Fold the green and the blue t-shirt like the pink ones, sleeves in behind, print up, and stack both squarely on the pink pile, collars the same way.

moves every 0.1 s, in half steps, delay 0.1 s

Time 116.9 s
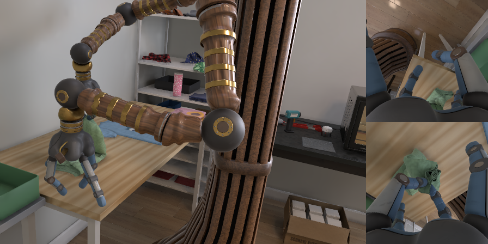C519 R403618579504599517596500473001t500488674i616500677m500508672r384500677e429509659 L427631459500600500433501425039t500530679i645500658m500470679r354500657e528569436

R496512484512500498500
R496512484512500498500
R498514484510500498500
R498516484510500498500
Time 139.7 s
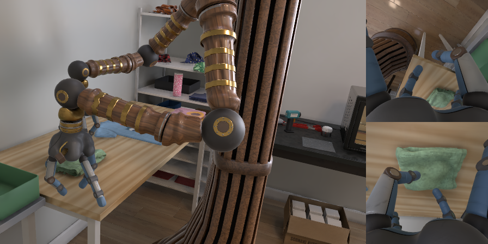C519 R399636566501600499407500462050t500465679i645500659m500535679r354500657e461557650 L427631459500600501433501425039t500530679i645500658m500470679r354500657e528569436

R510500528502594500500e558546479
R510502526500592500500e558544477
R508504526500592500500e556540471
R508504526502590500500e554536465
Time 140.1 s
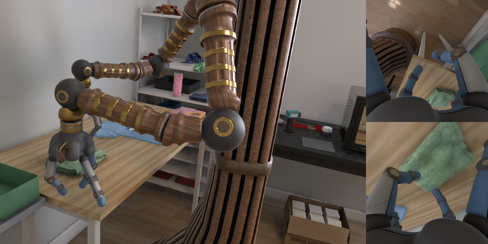C519 R401636571501600499403501526050t500465679i645500659m500535679r354500657e475567646 L427631459500600501433501425039t500530679i645500658m500470679r354500657e528569436

R508504526502586500500e550532463
R508506524502582502500e546530463 L502498502
R506506522502578502500e542526463
R506506520502574500500e536522462
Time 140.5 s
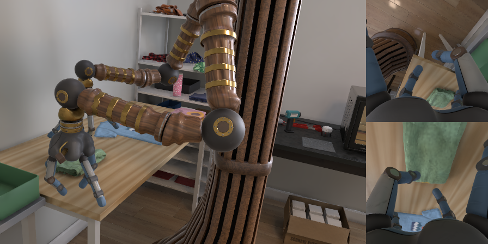C519 R402637577500600499449501586050t500465679i645500659m500535679r354500657e487575638 L427631459500600501433501425039t500530679i645500658m500470679r354500657e528569436

R506506520502570500500e532516464
R506508518502566500500e530514468
R506506518500560502500e524512472
R506504516500552502500
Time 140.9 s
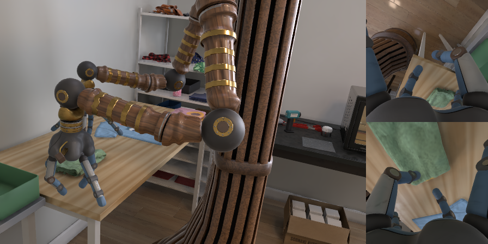C519 R403639581500600499502501600050t500465679i645500659m500535679r354500657e495579630 L427631459500600501433501425039t500530679i645500658m500470679r354500657e528569436

R504502510502530500500
R502500504502508500500
hold
hold
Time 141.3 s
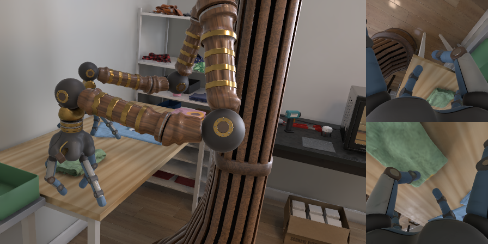C519 R403639583500600500527500596050t500465679i645500659m500535679r354500657e498581626 L427631459500600501433501425039t500530679i645500658m500470679r354500657e528569436

R506506504496500502500
R508514506492500502500
R508518508490500502500
R508518510490500504500
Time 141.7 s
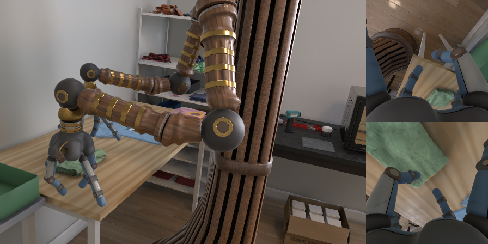C519 R404641584499600497527503596050t500465679i645500659m500535679r354500657e501581624 L426631459500600501433501425039t500530679i645500658m500470679r354500657e528569436

R508522508490502504500
R508522508490502504500
R508524508488500504500
R508524508488500504500
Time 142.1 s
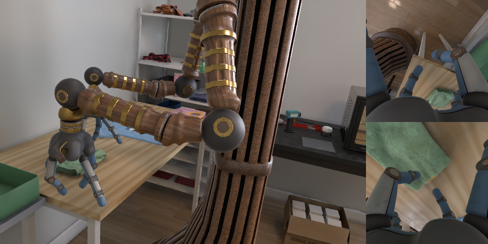C519 R405646585496599489527512596050t500465679i645500659m500535679r354500657e508583617 L427631459500600501433501425039t500530679i645500658m500470679r354500657e528569436

R506522506488502504500
R504522504488502506500
R502522502488500506500
R502520500488500504500
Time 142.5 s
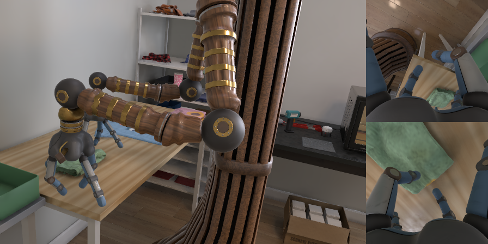C519 R405651586493598479527522594050t500465679i645500659m500535679r354500657e514584608 L427631459500600500433501425039t500530679i645500658m500470679r354500657e528569436

R502520502490500502500
R502518502490502504500
R502514502490502504500
R502512498492500502500
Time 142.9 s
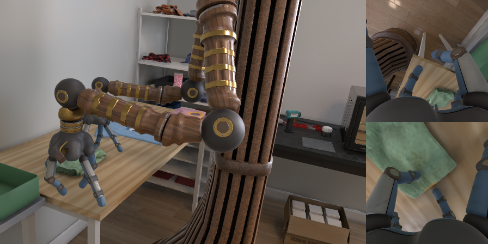C519 R405656586491595471527531591050t500465679i645500659m500535679r354500657e516584604 L426631459500600500433501425039t500530679i645500658m500470679r354500657e528569436

R502506500496500502500
hold
hold
hold
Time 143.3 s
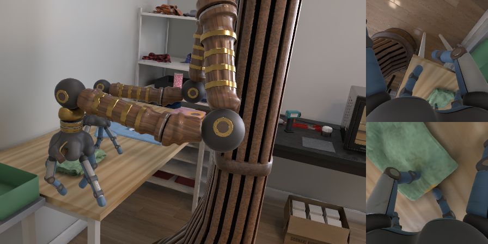C519 R405658585490594467527535590050t500465679i645500659m500535679r354500657e516584603 L427631459500600500433501425039t500530679i645500658m500470679r354500657e528569436

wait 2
R500500498t500502500m500497500
R500502496502500498500t500504498i500500499m500495498r501500501
R500502494504500498500t500502500i501500499m500498500r499500500
R500502494504500500500t500505500m500496500
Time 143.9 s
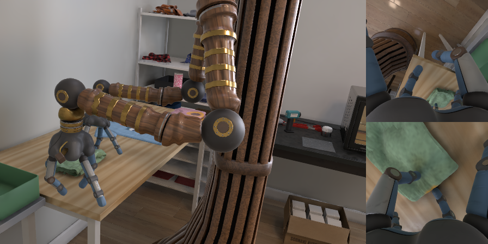C519 R405658584490594468527533590047t500467679i645500659m500533679r354500658e516584604 L427631459500600501433501425039t500530679i645500658m500470679r354500657e528569436

R502502494504500500500t500503501
R502500496t500504500m500496500
R500500496502500498500t500505500m500496500
R500502496504500498500t500505500m500496500
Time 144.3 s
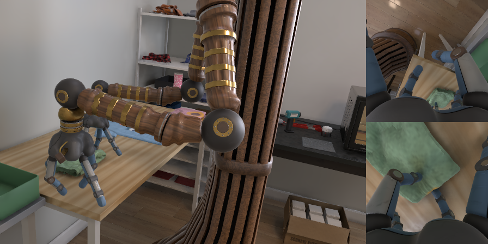C519 R405658583490595471527531591039t500471679i644500660m500529679r355500658e515584606 L427631459500600501433501425039t500530679i645500658m500470679r354500657e528569436

R500502494t500505500m500496500
R500500494502500500500t500505500m500495500r499500499
R500500496504500500500t500504500m500495500
R500500496t500505500m500495500
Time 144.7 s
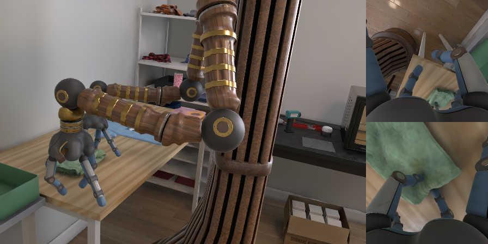C519 R404659582492596473527528592029t500477679i644500660m500525679r355500658e514584609 L426631459500600500433501425039t500530679i645500658m500470679r354500657e528569436

R502500494502500500500t500504500m500495500
R502502494504500498500t500505500m500494500
R500502494t500504500m500494500
R500500496502500500500t500506500m500493499e486498528
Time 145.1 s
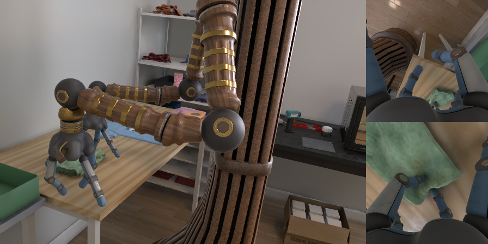C519 R404660580492597476528525593020t500482679i644500660m500521680r355500659e512584611 L427631459500600501433501425039t500530679i645500658m500470679r354500657e528569436

R502500496502498500500m500492499e490498524
R502502502504500500500t500510494i500500499m500484491r501500500e490498518
R502502500504500498500t500520488i497500503m500471482r504500503e490498514
Rt500526483i493500506m500463474r507500506e490498512
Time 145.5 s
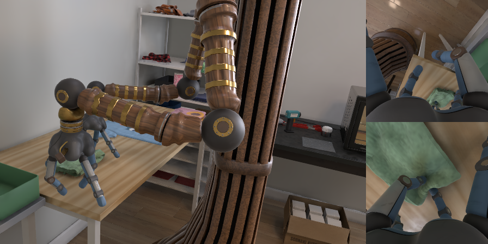C519 R403659580493597479528523593012t500485680i643500660m500517680r356500659e511584615 L427631459500600500433501425039t500530679i645500658m500470679r354500657e528569436

Rt500523485i492500506m500468477r507500505
Ri492500506m500469478r506500504
Ri493500505r505500504
Ri493500505r508500505
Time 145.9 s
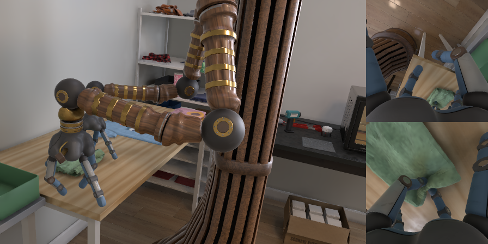C519 R403660579494598479528522594005t500488678i634500667m500512678r367500668e510583616 L427631459500600501433501425039t500530679i645500658m500470679r354500657e528569436

R502502502502500500500i494500504r508500505
Rr505500503
Ri499500500r504500502
Ri499500500r504500502
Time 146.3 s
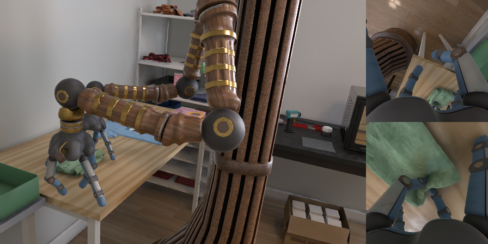C519 R403660579494598480528521594005t500488678i627500672m500512678r374500673e509583617 L427631459500600501433501425039t500530679i645500658m500470679r354500657e528569436

Ri498500501
Ri495500503r504500502
R502500504i494500503
R502494504i496500502r503500501
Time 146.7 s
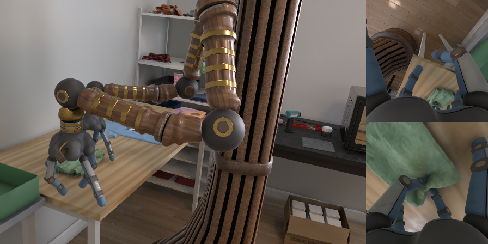C519 R403659579494598480528521594005t500488678i624500674m500512678r379500675e509583617 L427631459500600501433501425039t500530679i645500658m500470679r354500657e528569436

R502486502502500500500r503500501
R504482502i497500501
R502478500504500500500r503500501
R502474500504500498500
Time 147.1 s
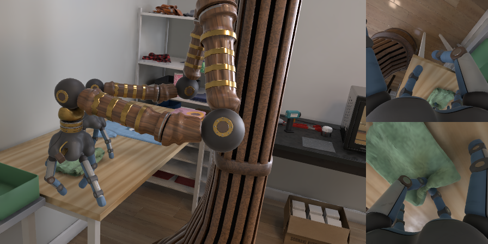C519 R403657579494598481528520594004t500488678i619500676m500512677r382500676e510584616 L426631459500600500433501425039t500530679i645500658m500470679r354500657e528569436

R502474500504500498500i497500501
R502472498
R502470498504500498500
R500470498e478494530
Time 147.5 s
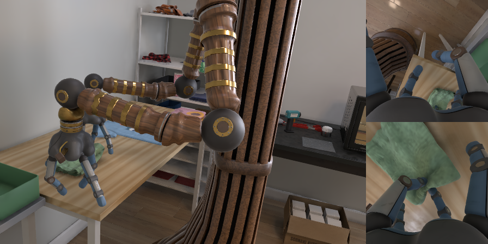C519 R403651579495599484528517594004t500488678i616500677m500512677r384500677e508583618 L426631459500600500433501425039t500530679i645500658m500470679r354500657e528569436

R500468496504500500500e478494528
R500466496504500498500e478494522
R500466494504500498500e474494522
R500466490504498498500
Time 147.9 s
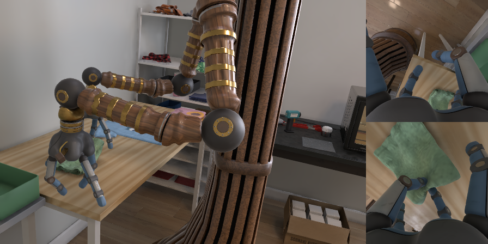C519 R403645578496599487528513595004t500488678i616500677m500512677r384500677e504582623 L427631459500600500433501425039t500530679i645500658m500470679r354500657e528569436

R500466492504498498500
R498464492504500498500
R498464490
R498466488504500500500
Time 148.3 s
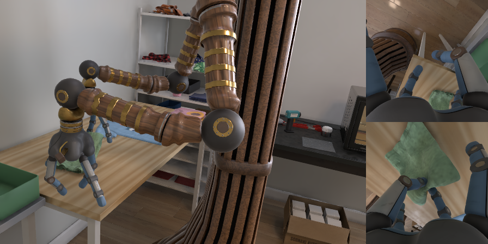C519 R402636575497600491528509596004t500488678i616500677m500512678r384500677e498581627 L426631459500600500433501425039t500530679i645500658m500470679r354500657e528569436

R498468490504500500500
R500468488504500498500
R500470488504500498500e464486516
R498472488
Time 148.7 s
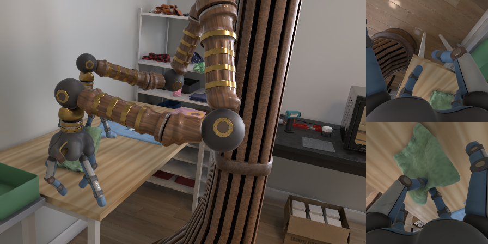C519 R402629572498600495528506596004t500489678i616500677m500512678r384500677e492579628 L427631459500600500433501425039t500530679i645500658m500470679r354500657e528569436

R498472490502500498500
R498472488504500498500
R498474490
R500478490502500500500
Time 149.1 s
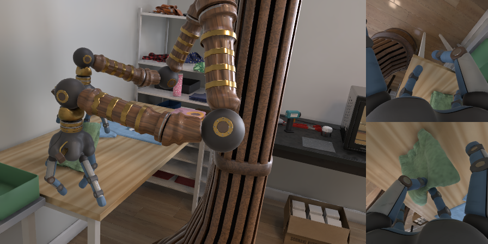C519 R401623570499600497528503596004t500489678i616500677m500512678r384500677e485576630 L427631459500600500433501425039t500530679i645500658m500470679r354500657e528569436

R500478492504500500500
R500480494
R500484494502500498500
R500490496
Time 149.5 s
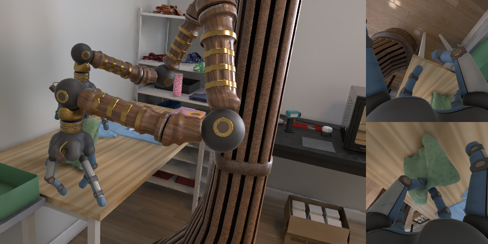C519 R400619568499600500529501596004t500489678i616500677m501512678r384500677e481575630 L427631459500600500433501425039t500530679i645500658m500470679r354500657e528569436

hold
hold
hold
hold
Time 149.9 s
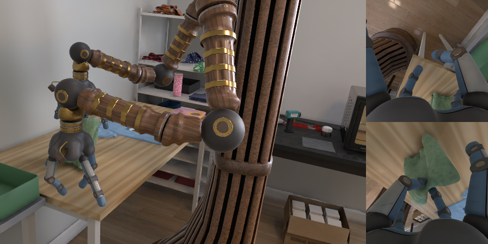C519 R400618567500600500529500596004t500489678i616500677m501512678r384500677e479574630 L426631459500600500433501425039t500530679i645500658m500470679r354500657e528569436

hold
hold
hold
hold
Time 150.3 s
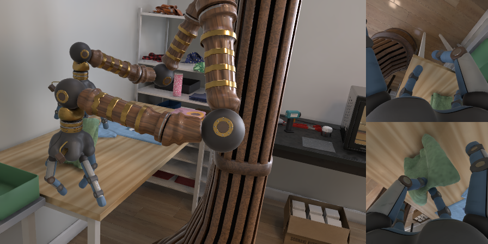C519 R400618567500600500529500596004t500489678i616500677m501512678r384500677e479574630 L427631459500600500433501425039t500530679i645500658m500470679r354500657e528569436

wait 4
R502494502 L502494502
R502482502e496482506 L502484502e498486500
R502468502e496464504 L502468502e498468500
R504456502e498456502 L502454502e498458500
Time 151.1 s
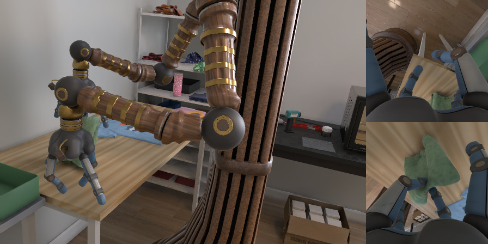C519 R400616567499600500529500596004t500489678i616500677m501512678r384500677e479573630 L426628459500600501433501425039t500530679i645500658m500470679r354500657e528568436

R504448502e496456502 L504446502e496460500
R502450502e494458502 L504452500e496462502
R502456502e496458500 L502458500e496462502
R502458502e498458500 L500458502e496460502
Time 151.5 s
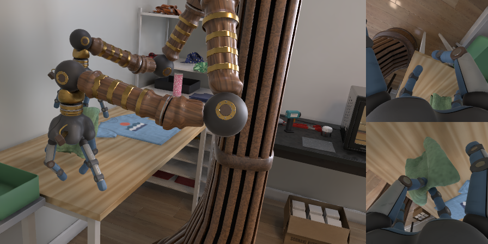C519 R400605567499600500529500596004t500489678i616500677m501512678r384500677e479563630 L427618459500600500433501425039t500530679i645500658m500470679r354500657e528559436

R502460502e498458500 L502458502e496460502
R504462502e498458502 L502460502e498460502
R504462502e498458502 L502462502e498460500
R502468502e500460500 L502468502e498460502
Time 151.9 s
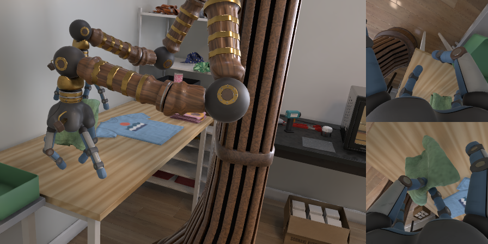C519 R400596567500600500528500596004t500489678i616500677m501512678r384500677e479554630 L426609459500600501433501425039t500530679i645500658m500470679r354500657e528550436

R502482502e500474500 L502482502e498474502
hold
hold
hold
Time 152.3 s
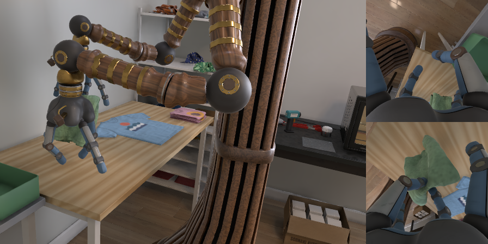C519 R400593567500600500528500596004t500489678i616500677m501512678r384500677e479548630 L426606459500600501433501425039t500530679i645500658m500470679r354500657e528544436

hold
hold
hold
hold
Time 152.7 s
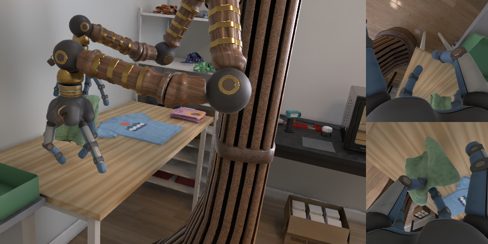C519 R400593567500600500529500596004t500489678i616500677m501512678r384500677e479549630 L426606459500600501433501425039t500530679i645500658m500470679r354500657e528544436

hold
hold
hold
hold
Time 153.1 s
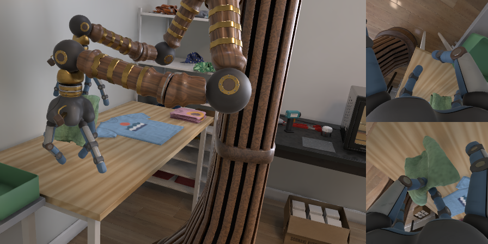C519 R400593567500600500529500596004t500489678i616500677m501512678r384500677e479549630 L426606459500600501433501425039t500530679i645500658m500470679r354500657e528544436

hold
B500499499
B499493496
B497482491
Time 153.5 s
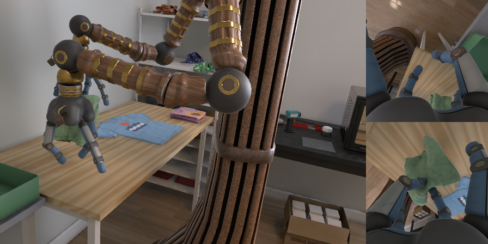C519 R400593568500600500529500596004t500489678i616500677m501512678r384500677e479549631 L426606459500600501433501426039t500530679i645500658m500470679r354500657e528544436

L504496506 B495470486
B494460480
B492452475
B490446472
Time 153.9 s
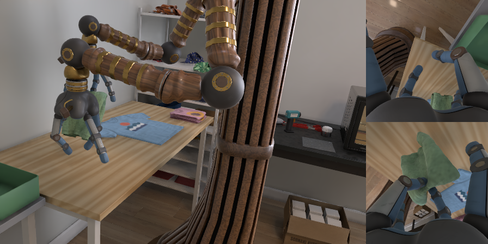C519 R404593584500600501533500595004t500489678i616500677m501512678r384500677e487549645 L426606475500600501430501428039t500530679i645500658m500470679r354500657e526544448

B489441470
B489438468
B489437467
B489438467
